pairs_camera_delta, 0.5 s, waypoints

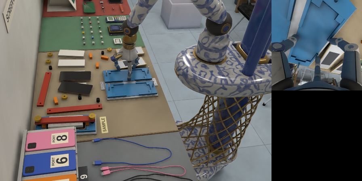R -43 -101 1419, -8 70 71, -18 -71 68, 87, tips 0 -60 147, 39 27 146, -39 27 147. Base. Camera 892, 7 -75 -66

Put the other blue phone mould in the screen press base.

position x=+0 y=+0 z=+0 rotation rx=-0.1 ry=+0.0 rz=+0.0 grip=+28 thumb thumb_x=+0 thumb_y=-6 thumb_z=+0 index index_x=+18 index_y=+6 index_z=+0 middle middle_x=-17 middle_y=+6 middle_z=+0 | base forward=+0 left=+0 turn_left=+0.0
